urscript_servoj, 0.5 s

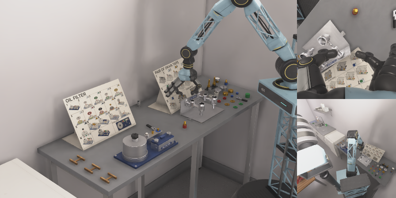R joints 19 32 -18 117 16 33 -39, 538 -325 169, 0 -2 -100, 99 -16 0, 50, tips 0 -37 159, 30 125 157, 0 35 161, -30 125 157. Torso joints 609. Base. Camera 1492 1868 1209, -28 -87 -41, -95 30 1
servoj([0.3359, 0.5646, -0.3107, 2.0401, 0.2777, 0.5695, -0.6751])
rq_move(172)
set_thumb([0.000, -0.037, 0.159])
set_index([0.030, 0.125, 0.157])
set_middle([0.000, 0.035, 0.161])
set_ring([-0.030, 0.125, 0.157])
set_torso([0.609])
set_base([0.000, 0.000, 0.0000])

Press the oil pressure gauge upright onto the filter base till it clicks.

servoj([0.5242, 0.4906, -0.3664, 2.1341, 0.2366, 0.5573, -0.8067])
rq_move(171)
set_thumb([0.000, -0.038, 0.159])
set_index([0.030, 0.125, 0.156])
set_base([0.000, 0.000, 0.0003])
